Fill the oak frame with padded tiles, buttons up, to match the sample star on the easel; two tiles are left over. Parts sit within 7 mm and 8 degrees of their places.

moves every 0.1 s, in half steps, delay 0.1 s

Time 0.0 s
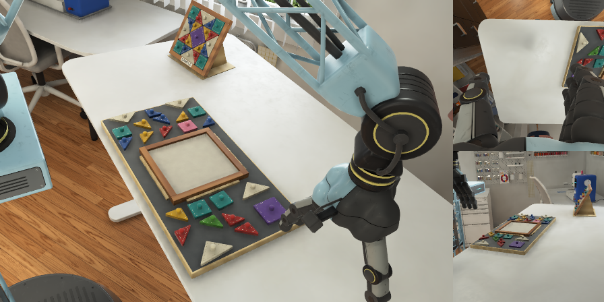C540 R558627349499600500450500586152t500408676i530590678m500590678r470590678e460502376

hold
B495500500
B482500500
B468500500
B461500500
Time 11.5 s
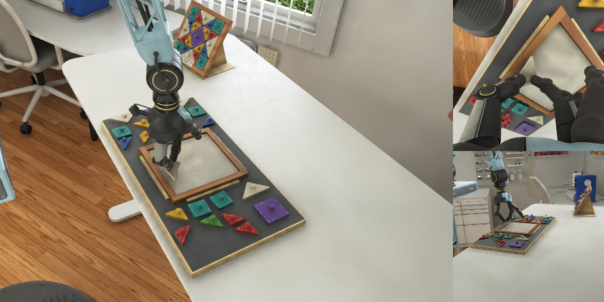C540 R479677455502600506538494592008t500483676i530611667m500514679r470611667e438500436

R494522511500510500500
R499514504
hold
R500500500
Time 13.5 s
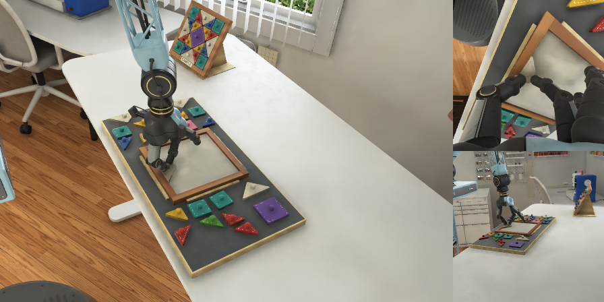C540 R476685460503600505548494588008t500483676i530611667m500514679r470611667e442505442

hold
Rt500499500
R500496500t500498500m500501500
R497484503t500496500m500503500
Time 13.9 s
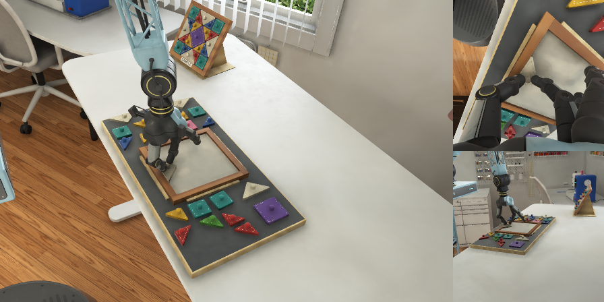C540 R477684460503600505548494588011t500481676i530611667m500515679r470611667e441505442

R490472509500494500500t500495500i500505497m500506500r500505497
R468474533500484500500t500497499i500509494m500505499r500509494
R446482554500474500500i500510493r500510493e455486528
R432492569500468500500i500507494r500507494e454492538
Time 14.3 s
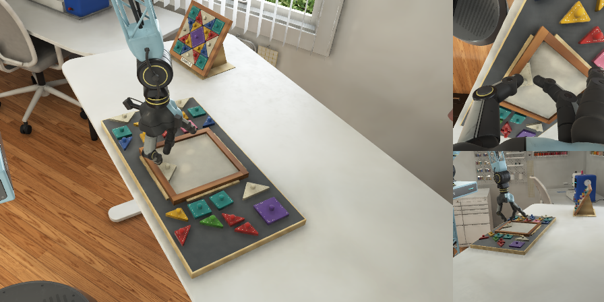C540 R472680465503600506541494591019t500477676i530619662m500520678r470619662e436502443

R429496572500468500500
R429500572500468500500i500504496r500504496
R428500573500466500500
R426500573500466500500i500505496r500505496
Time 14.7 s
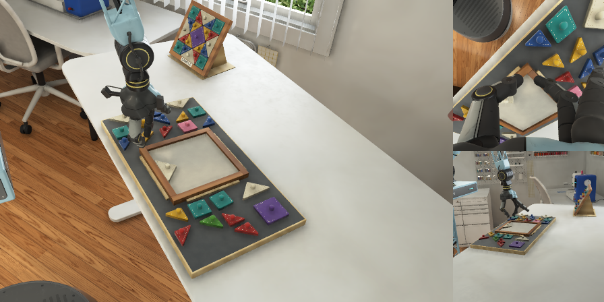C540 R456679480501600506517494598020t500477675i530621660m500521678r470621660e426501452

R429500572502468501500i500503497r500503497
R432504569502468501500i500503497r500503497
R438510562500470500500
R453518546500478500500
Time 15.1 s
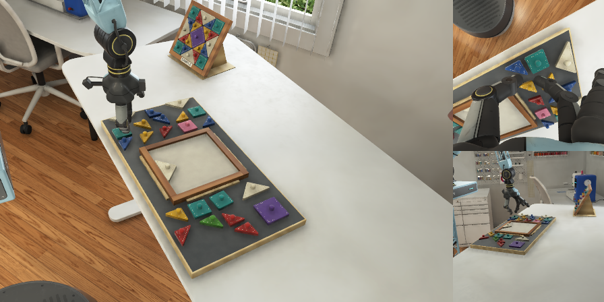C540 R440680497500600506489494599020t500477675i530624657m500521678r470624657e415502462

R473522526502486501500
R492516510
hold
R498500499
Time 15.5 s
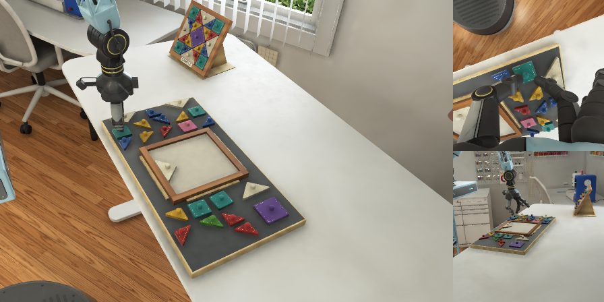C540 R436683501500600506483494598020t500477675i530625657m500521678r470625657e416505466

hold
hold
hold
R501510496
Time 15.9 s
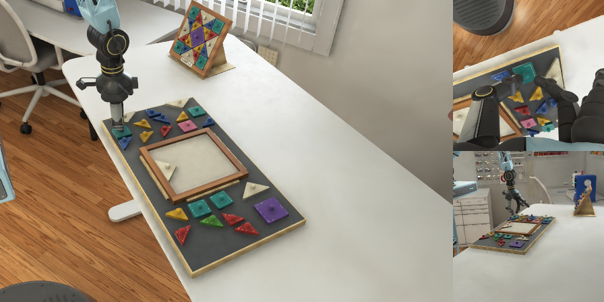C540 R436683501499600507483493598020t500477675i530625657m500521678r470625657e416504465

R503522493
R502522494
R501514498
hold
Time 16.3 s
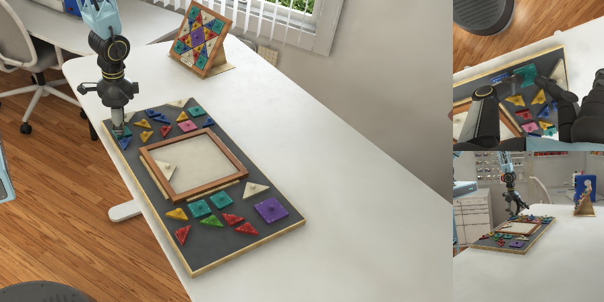C540 R436687500499600507483493598020t500477675i530625657m500521678r470625657e419507467

hold
hold
hold
Rt500500501
hold
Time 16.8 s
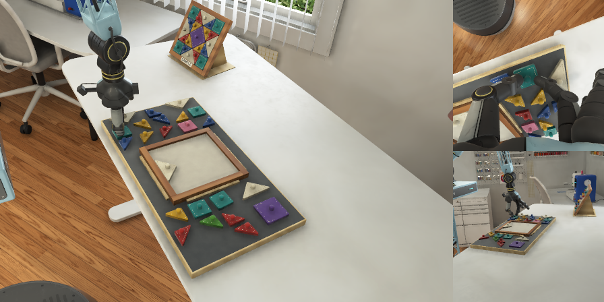C540 R436688500499600507483493598020t500478675i530625657m500521678r470625657e419507467

hold
R500502500
Rt500499500
hold
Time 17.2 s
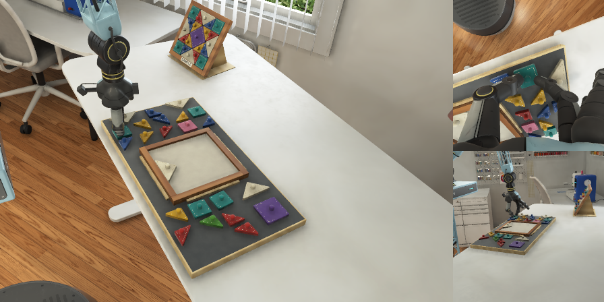C540 R436688500499600506483494598020t500478676i530625657m500521678r470625657e419507467

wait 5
Rt500500501m500499500
Rt500504500m500496500
Rm500495500
Rt500505500m500495500
Rt500505500m500495500
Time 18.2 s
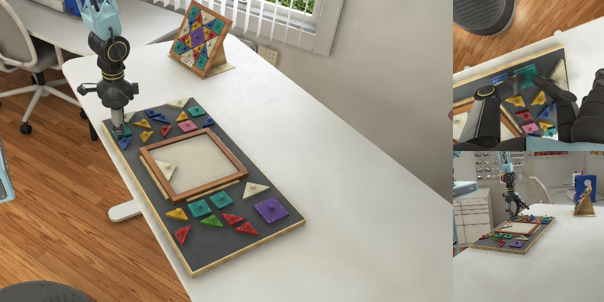C540 R436688500499600506483494598012t500482676i530625657m500517678r470625657e419507467

Rt500504500m500495500
Rt500501500m500499500
Rt500502499i500497503m500495498r500497503
Ri500493506r500493506
R500488500t500504499i500493506m500494498r500493506
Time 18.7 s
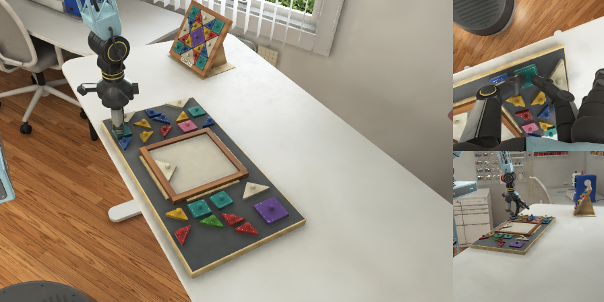C540 R436688500499600506483494598008t500483676i530624658m500515678r470624658e419507467

R501470498i500495504r500495504
R516456485i500495504r500495504
R539452470e493466457
R561462457i500496503r500496503e513476454
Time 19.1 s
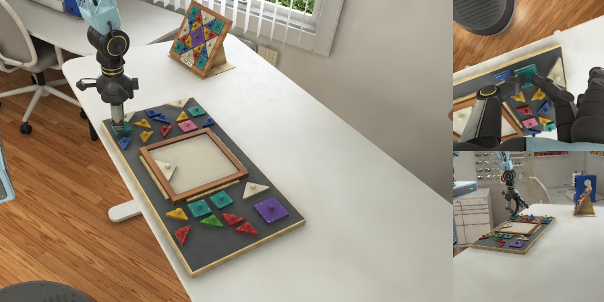C540 R439681498500600507483493598008t500484676i530616664m500515678r470616664e417501460

R573480448e536488454
R582494441e548498456
R582498441498502499500e551502459
R577502443e550506463
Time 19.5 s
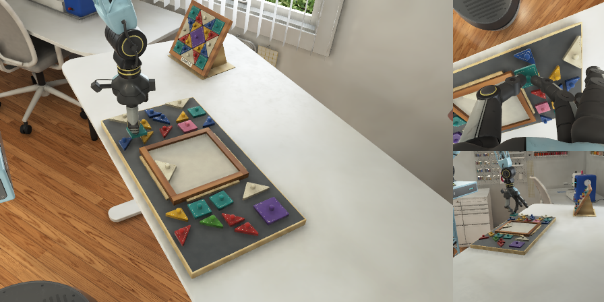C540 R453677488499600507483493598008t500484676i530613666m500515678r470613666e423500453

R571506445e549510467
R553516460i500498501r500498501e541514481
R529524479e533518497
R511520493e519516505
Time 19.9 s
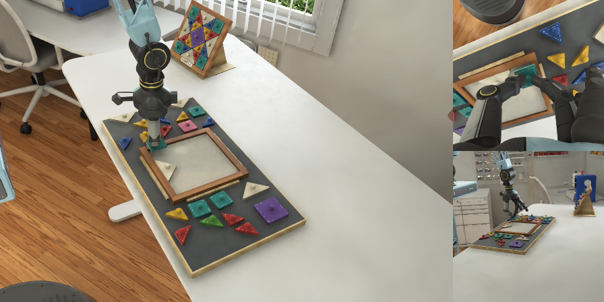C540 R467678477499600506484494599008t500484676i530613667m500515678r470613667e434502445

R501510498e505506504
Re499500504
hold
hold
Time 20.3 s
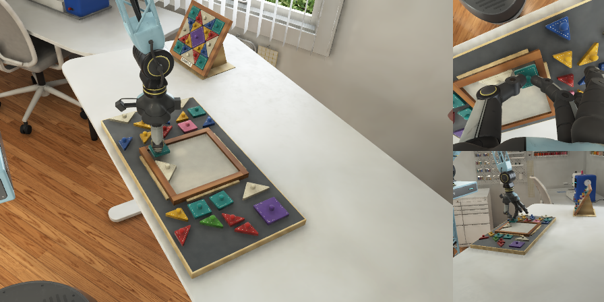C540 R469681476499600506484494599008t500484676i530611667m500515678r470611667e437504446

R501504498
R501512498
R498516499
R498514499
